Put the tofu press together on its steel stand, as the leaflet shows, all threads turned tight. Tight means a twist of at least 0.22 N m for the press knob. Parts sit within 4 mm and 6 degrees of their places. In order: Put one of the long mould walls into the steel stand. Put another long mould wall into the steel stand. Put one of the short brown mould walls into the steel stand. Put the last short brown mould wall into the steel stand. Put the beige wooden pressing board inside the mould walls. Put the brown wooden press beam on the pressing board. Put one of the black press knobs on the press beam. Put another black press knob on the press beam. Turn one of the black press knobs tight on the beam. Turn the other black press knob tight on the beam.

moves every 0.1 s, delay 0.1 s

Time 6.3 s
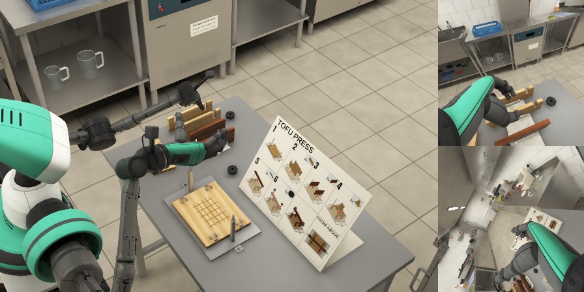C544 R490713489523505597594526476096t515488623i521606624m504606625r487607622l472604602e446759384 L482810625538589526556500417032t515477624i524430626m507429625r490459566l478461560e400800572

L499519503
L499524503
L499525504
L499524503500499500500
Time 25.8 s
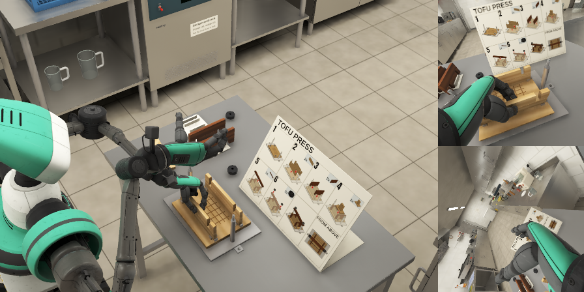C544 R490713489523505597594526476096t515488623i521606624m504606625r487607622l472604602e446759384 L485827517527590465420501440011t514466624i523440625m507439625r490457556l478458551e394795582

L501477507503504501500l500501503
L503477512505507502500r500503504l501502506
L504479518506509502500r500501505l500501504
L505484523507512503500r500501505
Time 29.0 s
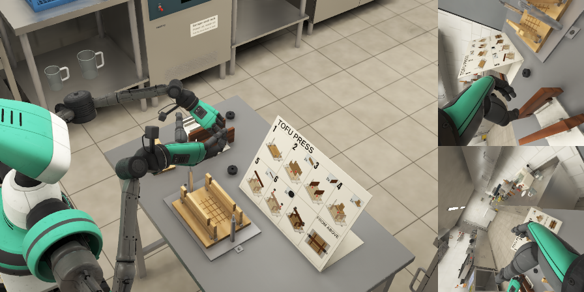C544 R490713489523505597594526476096t515488623i521606624m504606625r487607622l472604602e446759384 L498820600544583534440500580025t515473624i524433625m506433626r490460566l478461560e383789593

hold
L500499500500501500500
hold
L500500500500500500500
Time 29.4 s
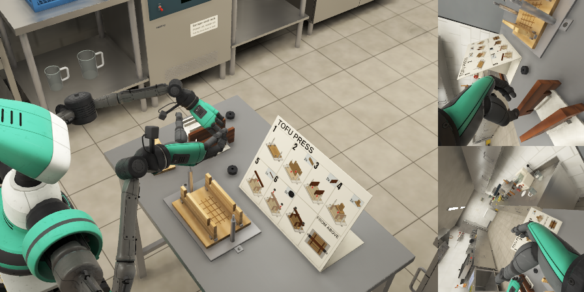C544 R490713489523505597594526476096t515488623i521606624m504606625r487607622l472604602e446759384 L498821602547581534443499582025t515473624i524433625m506433626r490460566l479461560e383790593

L500502500t500503500i500497500m500497500
L499509500t500504500i500496500m500496500
L498517501499500499500
L499521502
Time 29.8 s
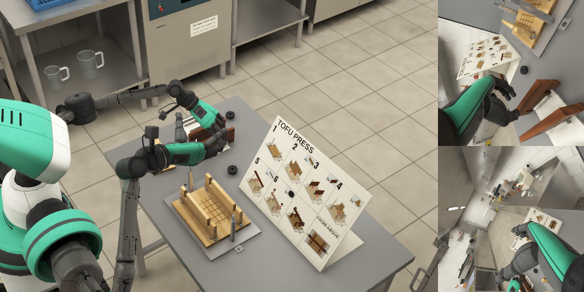C544 R490713489523505597594526476096t515488623i521606624m504606625r487607622l472604602e446759384 L498823602547581534443499582029t515475624i524431625m506431626r490460566l478461560e383791593

L500520501
L500516500
L500510499
L499505499
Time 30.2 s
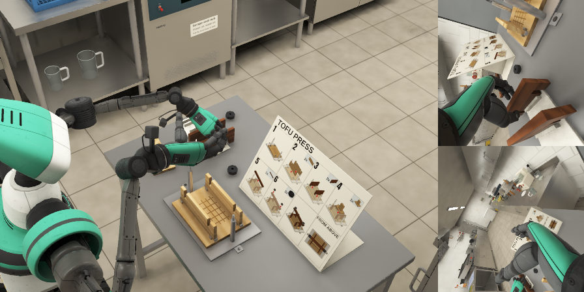C544 R490713489523505597594526476096t515488623i521606624m504606625r487607622l472604602e446759384 L498831603548581533443500582033t515477624i524429625m506429626r490460566l478461560e382795592

hold
hold
hold
L501500501t500497500i500503500m500504500
Lt500491500i500509500m500509500
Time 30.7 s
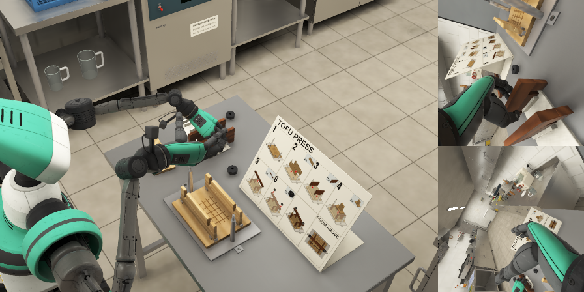C544 R490713489523505597594526476096t515488623i521606624m504606625r487607622l472604602e446759384 L498833603548581533443500582033t515477624i524429625m506429626r490460566l479461560e382796592

Lt500488500i500512500m500513500
Lt500496500i500504500m500501499
Lt501490497i499505498m500505497r500500498l500499499
Lt500499500i500503500m500503500r500500499l500499500
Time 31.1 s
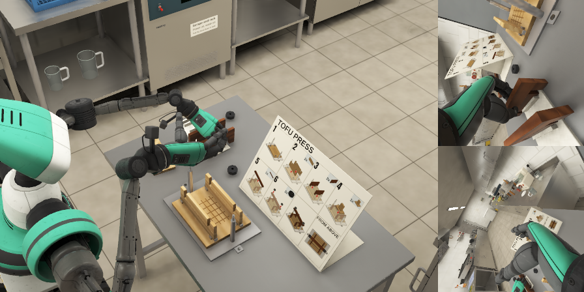C544 R490713489523505597594526476096t515488623i521606624m504606625r487607622l472604602e446759384 L498833603548581533443500582013t515467624i524439626m506440626r490460566l478461560e382796592

Lt500498501m500503501r500499500
L500498500t501497499i499501500m500500499
L500493500t503480492i498507497m500506496r500500498l501500498
L500486499t504469484i497513493m499513492r500500497
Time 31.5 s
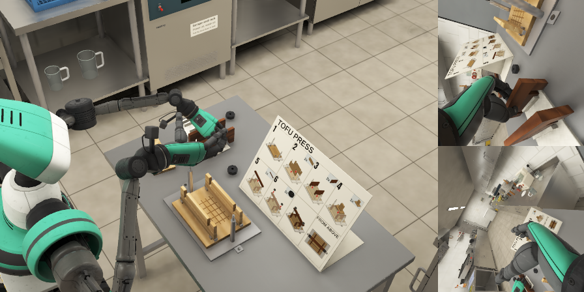C544 R490713489523505597594526476096t515488623i521606624m504606625r487607622l472604602e446759384 L498833603548581533443500582010t515466625i524441626m506441626r490460566l478460559e382796592

L500478493t504470485i497516493m499514493l501500497e499488503
L500473486t504470484m499515492r500500497l501500498e499486504
L501471476t504470484i497519492m500517492r500500497l501500498e499487503
L502473467l500500498e501489502
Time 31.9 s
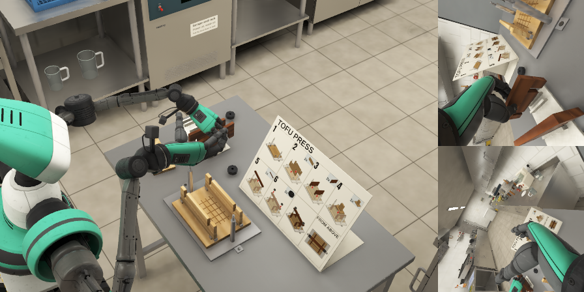C544 R490713489523505597594526476096t515488623i521606624m504606625r487607622l472604602e446759384 L499824600548581533443500582006t516461622i522440625m505441624r490460563l479460556e382791593

L503474459r500500497l500500498
L503476455t503470484l500500498
L502478452
L502480451t502470485r500499498l500499498
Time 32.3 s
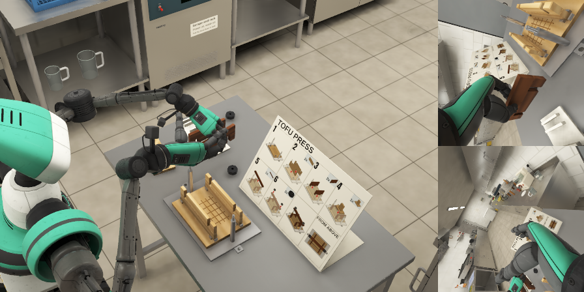C544 R490713489523505597594526476096t515488623i521606624m504606625r487607622l472604602e446759384 L500813584548581533443500582006t517462623i521441625m508442624r490460559l479460554e383787593

L503484450
L503486451t501471486i499518493m497515492r500499498e512488492
L503490450
L503491450500500500500t501472486i499516493r499499499l500499499
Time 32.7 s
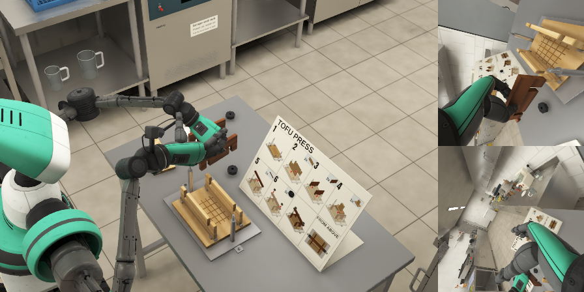C544 R490713489523505597594526476096t515488623i521606624m504606625r487607622l472604602e446759384 L501806563548581533443500582006t517462623i522441625m508442624r490459557l479459552e388783590

L503494449t501473487i498515494m499514493
L503496449t501474487i498514494r499499499
L503500449t501474488r500499499
L503503449t501475488i498513495m498513493e520494479
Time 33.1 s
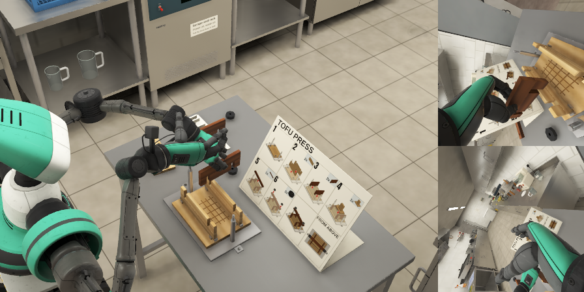C544 R490713489523505597594526476096t515488623i521606624m504606625r487607622l472604602e446759384 L502804541548581533443500582006t516462623i524442625m508441624r490458556l478458551e395780584

L503505451
L502506454t501476489i498512495r500499500
L502506461
L501505469
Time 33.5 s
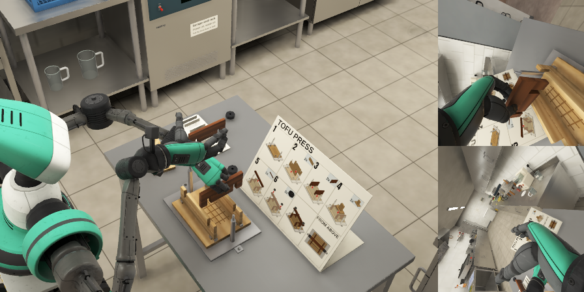C544 R490713489523505597594526476096t515488623i521606624m504606625r487607622l472604602e446759384 L504806520548581533443500582006t516463623i524442625m507441624r490457556l478458551e403779575

L501503481
L500501490
L500500496500500500500
hold
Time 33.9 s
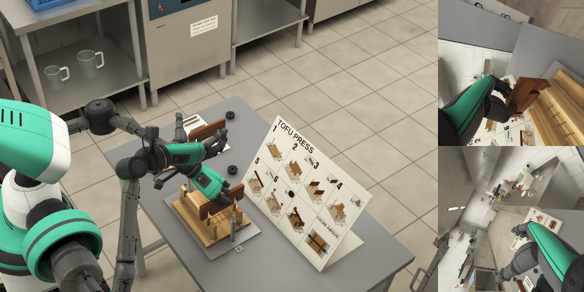C544 R490713489523505597594526476096t515488623i521606624m504606625r487607622l472604602e446759384 L504808511548581533443500582006t516463623i525442625m507441624r490457556l478458551e406779570

hold
hold
L501503502497501499500
L502507504494501498500
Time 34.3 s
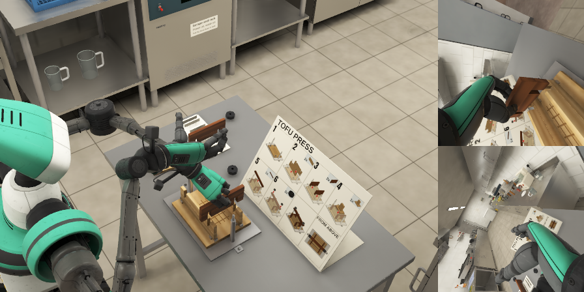C544 R490713489523505597594526476096t515488623i521606624m504606625r487607622l472604602e446759384 L504808510548581533443501582006t516463623i525442625m507441624r490457556l478458551e406779569

L501507503
L501505501
L500510500
L500516500
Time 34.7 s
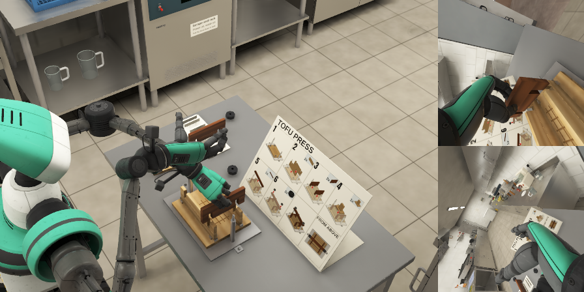C544 R490713489523505597594526476096t515488623i521606624m504606625r487607622l472604602e446759384 L505811511550582529444505582006t516463623i525442625m507441624r490457556l478458551e405782571

L500517500
L500516500
L499512500
L499508500e499501501
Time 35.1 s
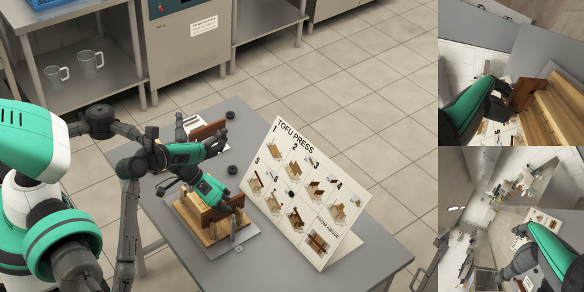C544 R490713489523505597594526476096t515488623i521606624m504606625r487607622l472604602e446759384 L505818511549582529444505582006t516463623i525442625m507441624r490457556l478458551e405786571

L499506500
L500505500
L500506500
L500505500
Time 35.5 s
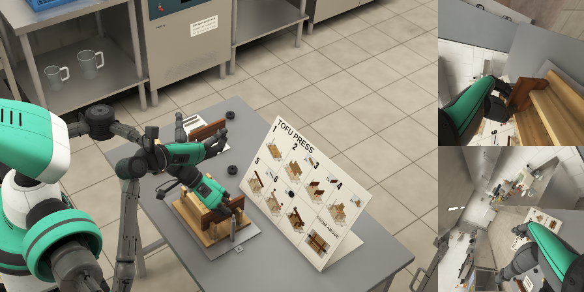C544 R490713489523505597594526476096t515488623i521606624m504606625r487607622l472604602e446759384 L505821511550582529444505582006t516463623i525442625m507441624r490457556l478458551e404787571

hold
hold
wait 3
L499499499
hold
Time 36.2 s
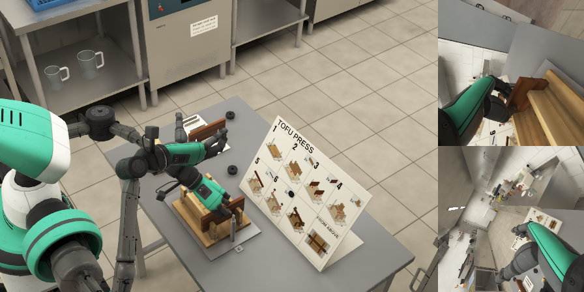C544 R490713489523505597594526476096t515488623i521606624m504606625r487607622l472604602e446759384 L505822511550582529444505582006t516463623i525442625m507441624r490457556l478458551e404787571

hold
L500499500
hold
L500500500
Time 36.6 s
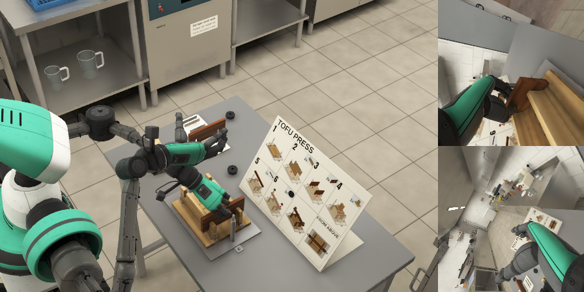C544 R490713489523505597594526476096t515488623i521606624m504606625r487607622l472604602e446759384 L505822511550582529444505582006t516463623i525442625m507441624r490457556l478458551e404787571

L500507500499500500500
L500514500
L500517501
L499515500t502475489m498514493
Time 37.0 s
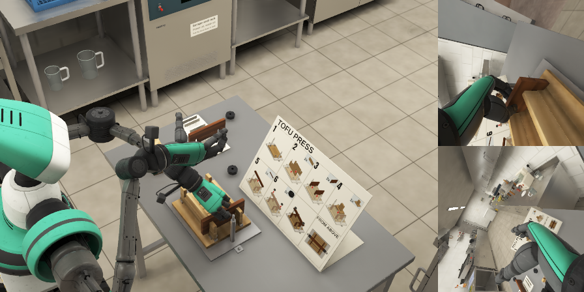C544 R490713489523505597594526476096t515488623i521606624m504606625r487607622l472604602e446759384 L505826511549582528444506582006t516463623i525442625m507441624r490457556l478458551e404789571

L499509500
hold
hold
hold
L500500500t502481492i498509497m499511495
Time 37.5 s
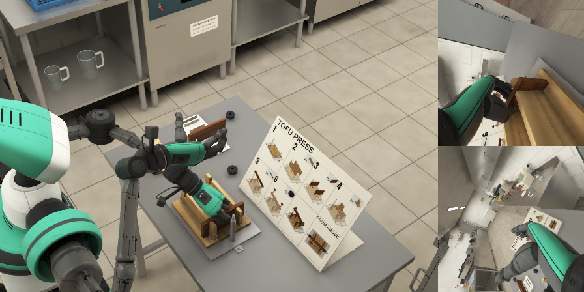C544 R490713489523505597594526476096t515488623i521606624m504606625r487607622l472604602e446759384 L505829511550582528444506582006t516463623i525442625m507441624r490457556l478458551e404791571

L500499500t501493498i499503499m500504498
Lt500501500i500499500m500499500
L500497500t500501500i500499500m500499500
L500492500t500501500i500498500m500498500
L500485500t500502500i500498500m500498500
L499478503t500506500i500495500m500494500r500501501l500501501
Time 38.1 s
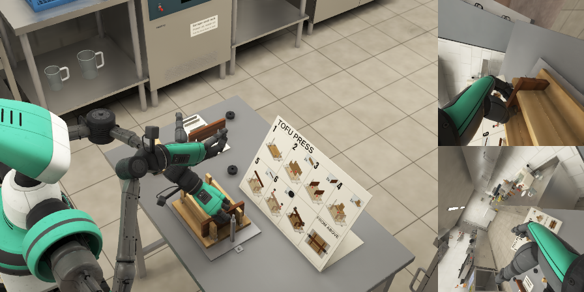C544 R490713489523505597594526476096t515488623i521606624m504606625r487607622l472604602e446759384 L505828511549582528444506582011t516465624i525440625m507439625r490457556l478458551e404791571

L499473507t500507500i500495500r500500503l500500503
L497474517r500502506l500501503e495485511
L496479528t500503501r500501503l501502506
L494489540501500500500r500503504
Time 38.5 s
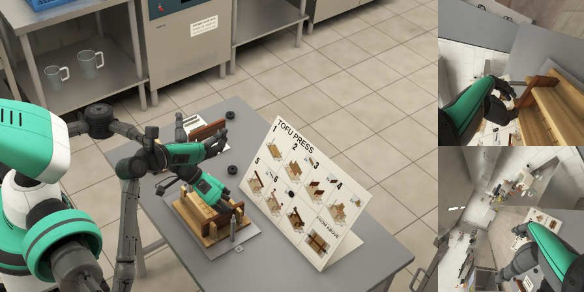C544 R490713489523505597594526476096t515488623i521606624m504606625r487607622l472604602e446759384 L505818514550582528444506582023t515472624i525435625m507434625r490458559l478459553e403786574

L493497548i499499500r500502504l500500503
L492503552501500501500l500500502
L492503554
L492503553r500499501e476501521
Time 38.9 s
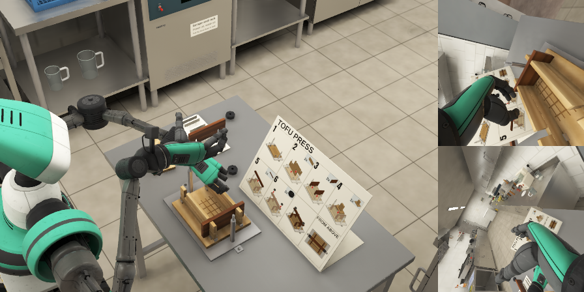C544 R490713489523505597594526476096t515488623i521606624m504606625r487607622l472604602e446759384 L502815534549582529444505582025t515473625i524434625m507433625r490461564l478460558e395786584

L492504553501499500500r500499501
L492504553
L492504553501500501500r500500501
L492503554
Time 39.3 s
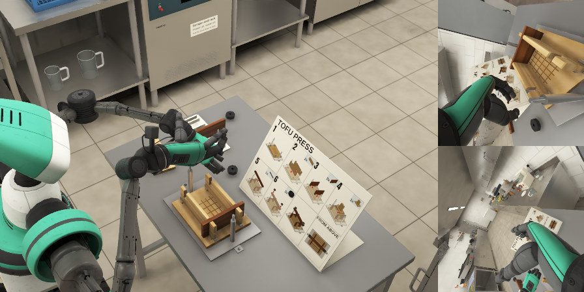C544 R490713489523505597594526476096t515488623i521606624m504606625r487607622l472604602e446759384 L498817557549582530443504582025t515473625i524433625m507433625r490460565l478461559e385787592

L492504554501500501500
L492504554e486501508
L492503553501500500500e488500507
L492503553
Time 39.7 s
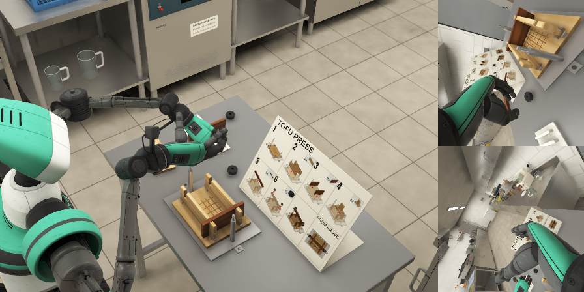C544 R490713489523505597594526476096t515488623i521606624m504606625r487607622l472604602e446759384 L495819580548582531443503582025t515473625i524433625m507433625r490460566l478461559e378788596

L492504552501500500500
L493503551502499500500
L494503547
L495502538
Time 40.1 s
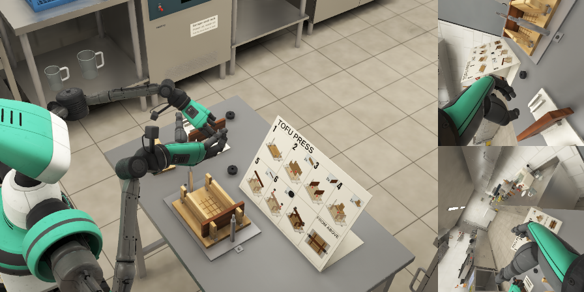C544 R490713489523505597594526476096t515488623i521606624m504606625r487607622l472604602e446759384 L492820600548582532443502582025t515473625i524433625m507433625r490460566l478461559e375790598

L496502528
L497501516
hold
hold
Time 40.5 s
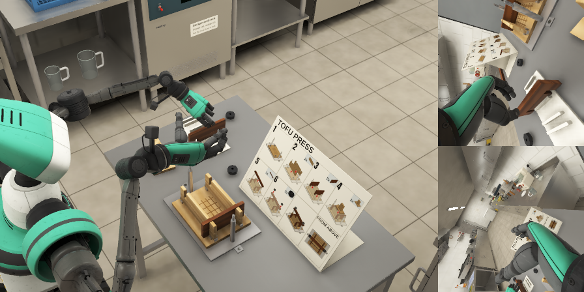C544 R490713489523505597594526476096t515488623i521606624m504606625r487607622l472604602e446759384 L490821615548581533443501582025t515473625i524433625m507433625r490460566l478461559e376790597

hold
L500508500501500500500t500504500i500496501m500496501
L500517500
L500522500i500497500e499506499
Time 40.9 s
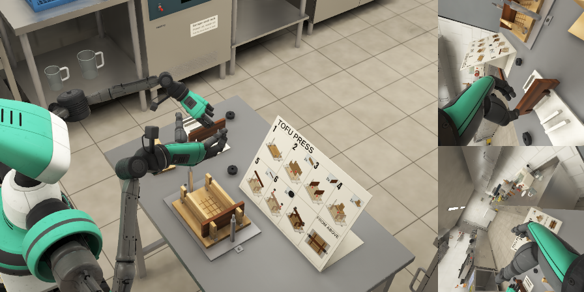C544 R490713489523505597594526476096t515488623i521606624m504606625r487607622l472604602e446759384 L490824615548581533443500582029t515475625i524431626m507431625r490460566l478461559e376790597

L500520500
L500516500
L500511499
L500505499
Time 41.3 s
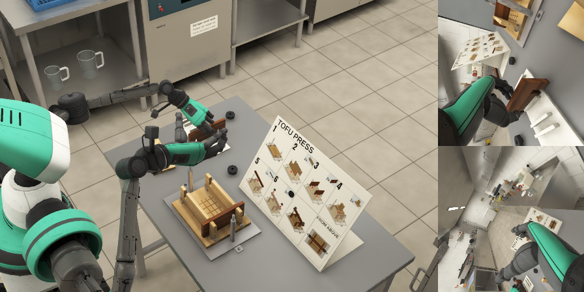C544 R490713489523505597594526476096t515488623i521606624m504606625r487607622l472604602e446759384 L490831615548581533443500582032t515477625i524430625m507429626r490460566l478461559e376793596

hold
hold
hold
L500500501t500493500i500505500m500507500
Lt500488500i500511500m500512500
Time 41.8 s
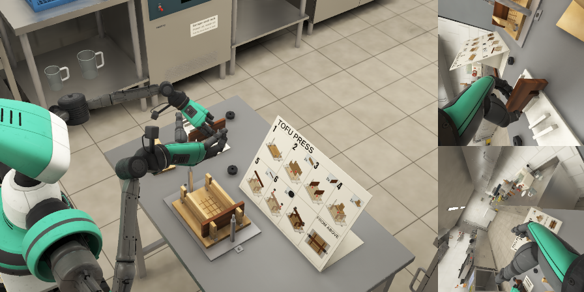C544 R490713489523505597594526476096t515488623i521606624m504606625r487607622l472604602e446759384 L490832615548581533443500582032t515477625i524430625m507430626r490460566l478461559e376794596

Lt500488500i500512500m500512500
Lt500495500i500505500m500507499
Lm499502499
Lt501487495i499506498m499507497r500500499l501500499
